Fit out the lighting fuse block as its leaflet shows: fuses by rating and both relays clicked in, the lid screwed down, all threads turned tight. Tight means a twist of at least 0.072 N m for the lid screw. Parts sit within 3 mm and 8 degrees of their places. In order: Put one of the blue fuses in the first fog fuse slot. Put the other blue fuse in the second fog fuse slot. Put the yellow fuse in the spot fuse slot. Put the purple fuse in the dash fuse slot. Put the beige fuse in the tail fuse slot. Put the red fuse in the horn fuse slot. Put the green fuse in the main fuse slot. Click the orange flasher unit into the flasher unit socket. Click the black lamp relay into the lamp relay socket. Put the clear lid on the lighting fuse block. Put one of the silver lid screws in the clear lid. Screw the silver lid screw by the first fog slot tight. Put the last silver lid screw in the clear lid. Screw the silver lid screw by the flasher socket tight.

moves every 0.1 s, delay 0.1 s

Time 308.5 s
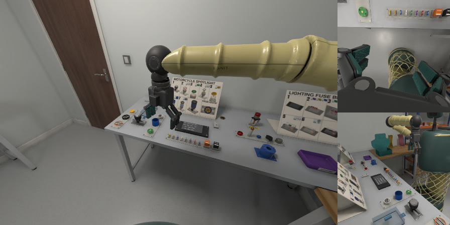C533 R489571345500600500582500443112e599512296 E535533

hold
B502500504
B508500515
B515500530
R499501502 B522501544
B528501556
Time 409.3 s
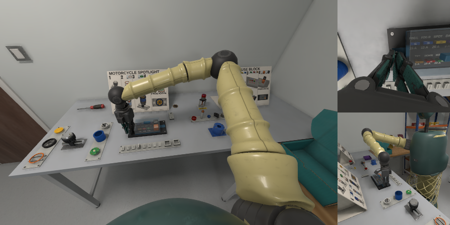C539 R437624365500600500595500469008e554536375 E480539

R492501505500552500500
R493501507500553500500
R495501508501553500500
R497501509501553501500
R499501509501553501500
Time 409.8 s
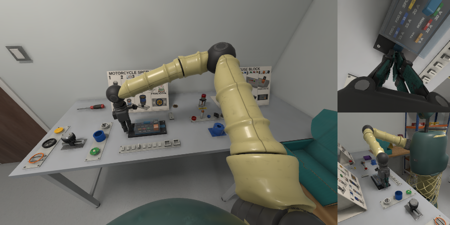C539 R434624369501600500524499403008e548529373 E480539

R500501510501554500500
R502501509501555500500
R504501509501555500500
R506501508501555499500
R506501506501551499500
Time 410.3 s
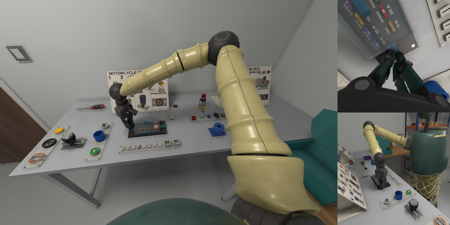C539 R435624373500600499428499431008e546520369 E480539

R504500504502531499500
R501500502501510500500
hold
hold
R500500500500500500500
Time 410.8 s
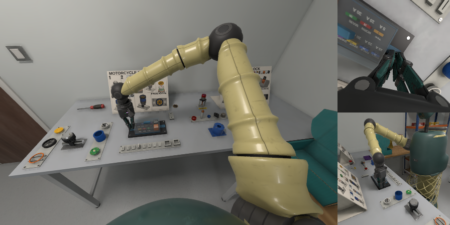C539 R437624374500600499407500463008e545515366 E480539

hold
hold
hold
R500500500500500500500
hold
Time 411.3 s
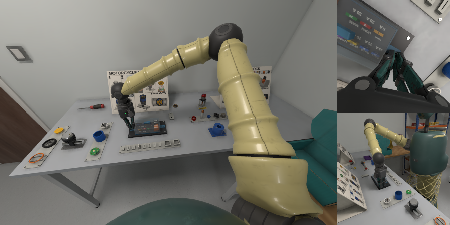C539 R437624374500600499407500464008e545515366 E480539

hold
hold
R500500500501500500514
R499500500501497500507
R497501499501477500500
R494501496500456500504
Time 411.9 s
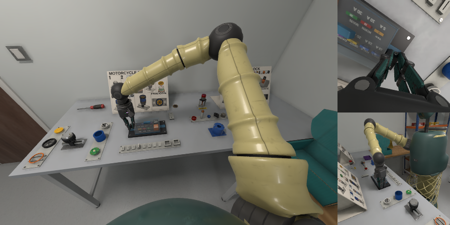C539 R437624374500600500409500458015e545515366 E480539

R493500494500447500500
R494500492500445500500
R496500491500444500500
R498500491500445500500
R500500490500446500500
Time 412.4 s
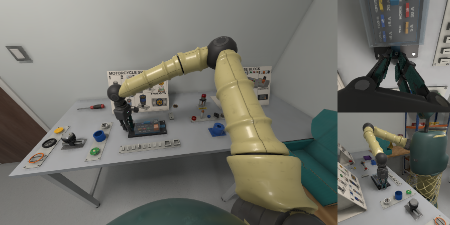C539 R434624370500600500488500401019e546524371 E480539

R502501490500446500500
R504500492500446500496
R505500493499447500500
R506500494499448500500
R507500495500449500500
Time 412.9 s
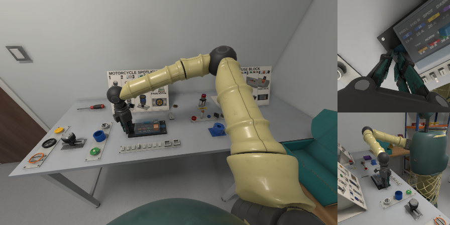C539 R436624366500600500579500438015e550532374 E480539

R508500497500453500500
R505500498500470500500
R501501499500491500485
R496500501500519500500
R493500502500541500500e491492498
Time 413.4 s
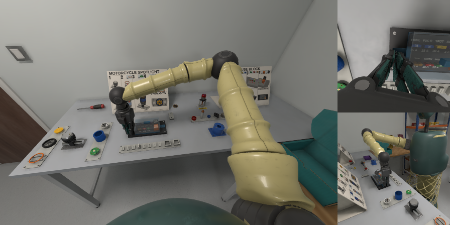C539 R438624365499600500599501484008e554537375 E480539

R492499504500550499500e490490497
R493499506500552500500
R494499507501552500500
R496499508501553500500
R497499509501553500500
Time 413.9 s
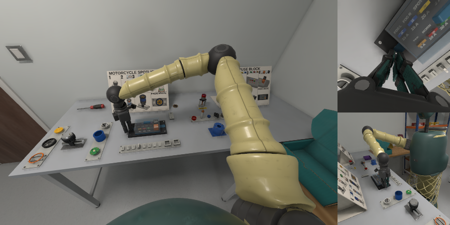C539 R434624368500600500544499410008e549531374 E480539

R499499509501553500500
R501499509501554500500
R503499509501555499500
R505499508501555499500
R507499507501555499500
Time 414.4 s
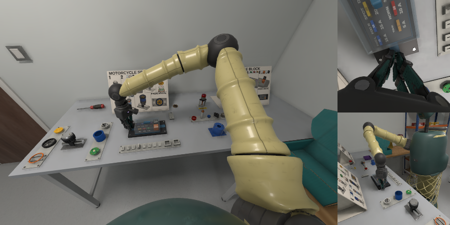C539 R434624372500600499444499417008e546522370 E480539

R507499506501551499500
R505499503501533499500
R501499501501508499514
R497499498500479499506
R494499496500456499509
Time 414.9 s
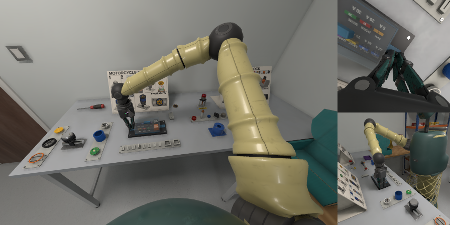C539 R437624374500600500409500458017e545515366 E480539

R494501494500446500500
R494500492500444500500
R496500491500444500500
R498500490500444500500
R500500490500445500500
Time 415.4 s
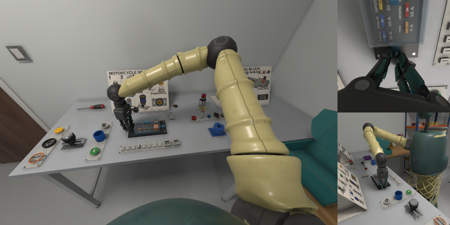C539 R434624370501600500489500401019e546524371 E480539

R502500491500446500500
R504500492500447500496
R506501493499448500500
R506500494499449500500
R507500495500449500500
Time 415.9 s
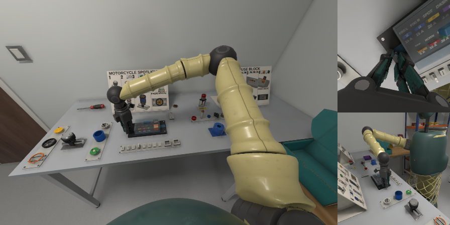C539 R436624366500600500579500438015e550532374 E480539

R507500496500453500500e511515505
R504500498500470500500
R501501500500492500485
R496500501500519500500
R493500502500540500500
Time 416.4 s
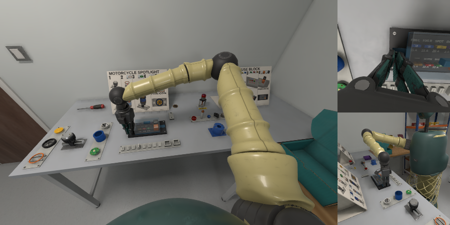C539 R438625365499600501599501485008e555538376 E480539

R492500504500550500500
R493500505500553500500
R494500507500553500500
R496500508501552500500
R497500509501553500500
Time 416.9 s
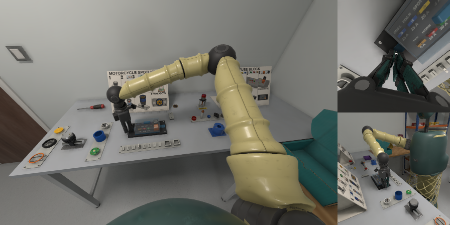C539 R434625368500600499544499410008e549531374 E480539

R499499509501554500500
R501499509501554500500
R503499509501555499500
R505499509501555499500e496483492
R506499507501555499500e497482491
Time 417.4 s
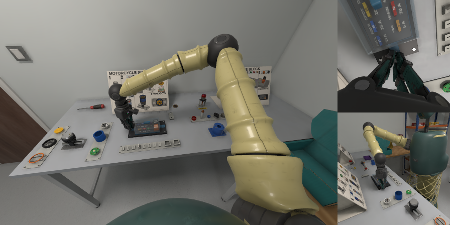C539 R435625372500600499444499417008e546523370 E480539

R507499506501551499500
R505499503501531499500
R502499501501510499500
R500499501
hold
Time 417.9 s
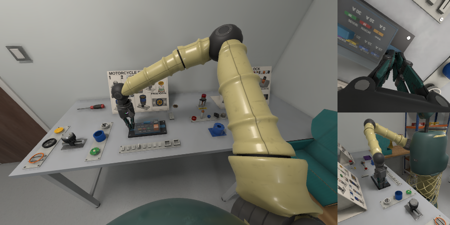C539 R437625374500600500407500463008e546516367 E480539

R500500500500500500500
hold
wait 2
R500499500500501500515
R500499500501498500506
R497499498501477500500
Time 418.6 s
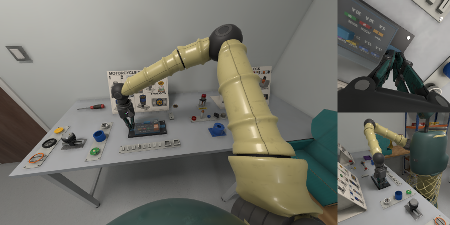C539 R437624374500600499407500464012e545516367 E480539

R493500495500455500504
R493501494500446500500
R495501493500445500500
R496500491500445500500
R498500490500445500500
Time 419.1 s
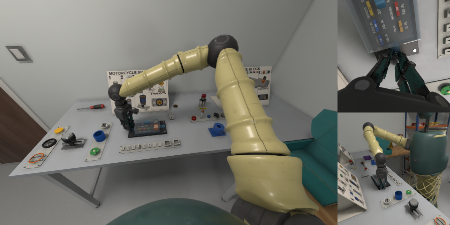C539 R434624371500600500468500405019e546523370 E480539

R500500490500445500500
R502500491500447500500
R504500492500447500496
R505500493500447500500
R506500494500448500500
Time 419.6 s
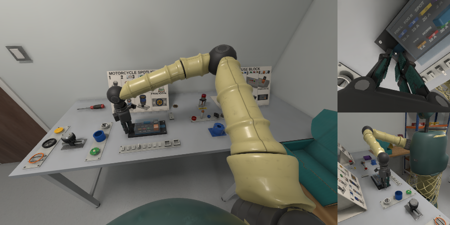C539 R435624367500600501565501424019e550531374 E480539

R507500495500449499500
R507500497500453499500
R504500498499470500500e507511503
R501501499499492500485e503506502
R497500501500519500500
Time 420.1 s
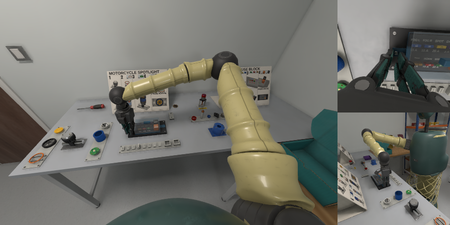C539 R438624365499600500599501489011e555537376 E480539

R493499502500541499500
R492499504500551499500
R493499505501552500500
R494499507501553500500e492488496
R496499508501553500500
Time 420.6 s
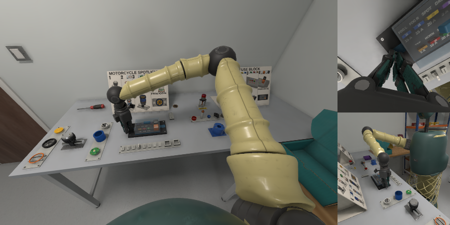C539 R435625367500600500561500421008e550532374 E480539

R498499509501553500500
R499499509501554500500
R501499509501555499500
R503499509501555499500
R505499508501555499500
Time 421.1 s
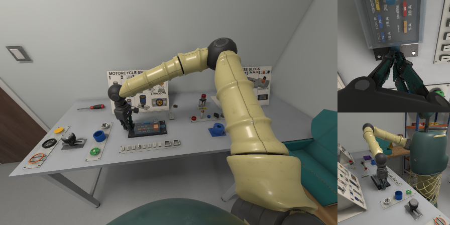C539 R434625371500600499463499407008e547525371 E480539

R507499507501556499500
R507499505501551499500
R505499503501532499500
R502499501501508499514
R497499498500479499507
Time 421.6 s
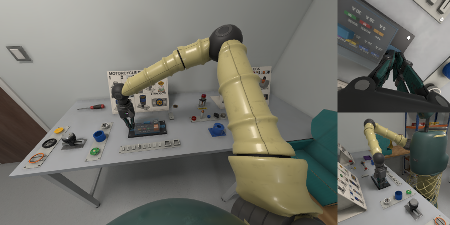C539 R437625374500600500407500463008e546516367 E480539

R494499496500456499509
R493500494500446500500
R494500492500444500500
R497500491500445500500
R498501490500445500500
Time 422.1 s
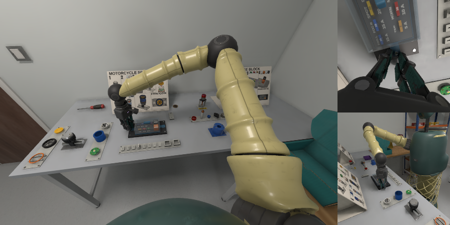C539 R434624371500600500468500405018e546523370 E480539

R500501490500445500500
R502500491500447500500
R504500492500448500496
R505500493499448500500e510517506
R506500494499448500500e510516505
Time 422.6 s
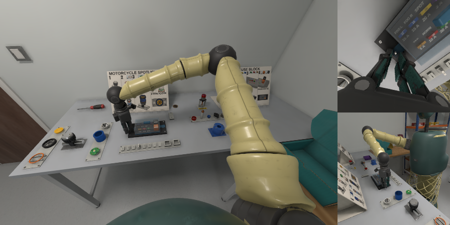C539 R435625366500600501565501424015e550531374 E480539

R507500495500448500500e510514504
R507500497500453500500e510513504
R505500498500471500500
R501500500500492500485
R496500501500519499500
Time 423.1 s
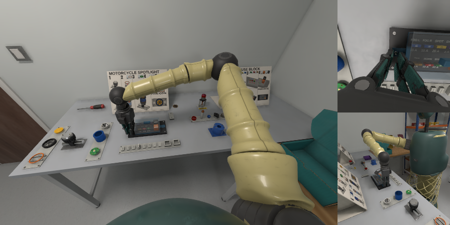C539 R438625365499600500599501489014e555538376 E480539

R493500502500541500500
R492500503500550500500
R493500505500552500500
R494500507500552500500
R496500508501552500500
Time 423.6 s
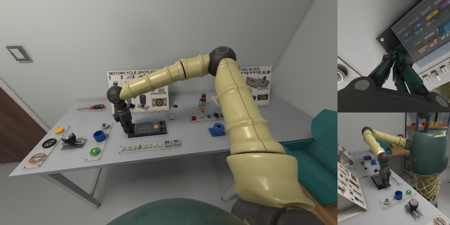C539 R435625367500600500561500421007e550533374 E480539

R497500508501553500500e494487495
R499499509501554500500e495487494
R501499509501555500500
R503499509501556499500
R505499509501556499500
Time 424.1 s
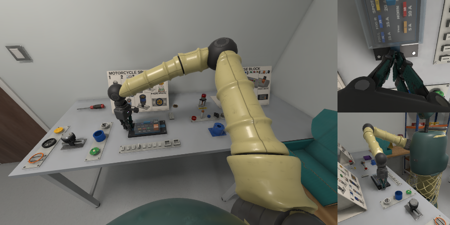C539 R434624371500600499463499407008e547525371 E480539

R506499507501554499500
R507499506501551499500
R505499503501532499500
hold
R500499501
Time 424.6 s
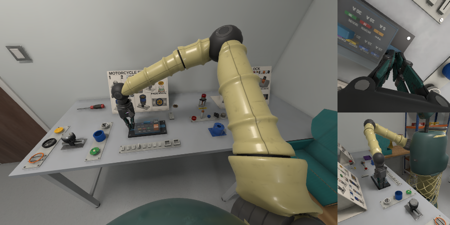C539 R437624374500600500407500463008e546516367 E480539

hold
R500500500500500500500
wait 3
R500499500500501500514
R500499500500497500507
R497499498501477500500
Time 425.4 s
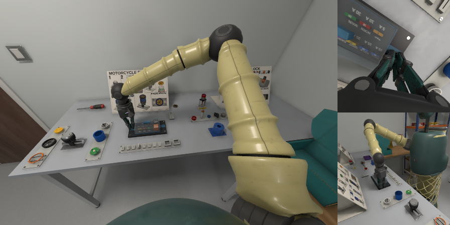C539 R437624374500600499407500463011e545516367 E480539

R494500496501456500500
R493500494500446500504
R495501492499445500500
R496500491500445500500
R498500490500445500500
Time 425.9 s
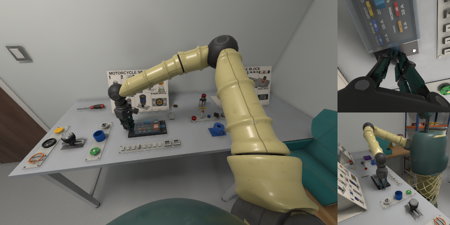C539 R434624371500600500468500405019e547523370 E480539

R500500490500445500500
R502500491500447500500
R504500492500448500496
R505500493499448500500
R506500495500448500500
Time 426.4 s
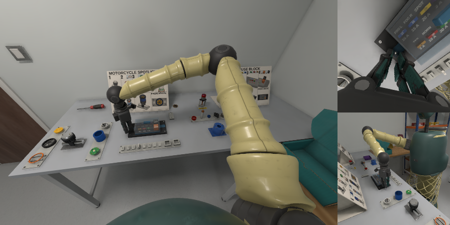C539 R435624366500600501565501424015e550531374 E480539

R507501496500449500500
R507500496500452500500
R505500498500470499500e506510503
R501500499500492499485
R496500501500519500500
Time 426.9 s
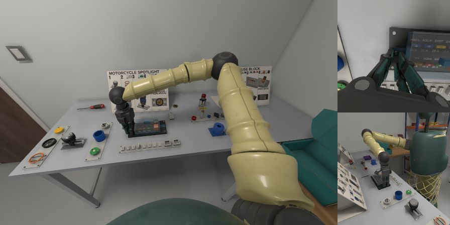C539 R438624365500600500599500490015e555538376 E480539

R493500502500541500500
R493500504500550500500
R493500505500552500500
R494500507500553500500
R496500508501554500500
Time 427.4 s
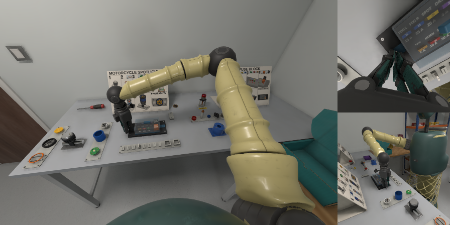C539 R435624367500600500562500421008e550533374 E480539

R498500509501554500500
R500499509501554500500
R501499509501555499500e496486494
R503499509501555499500e496485493
R505499508501554499500
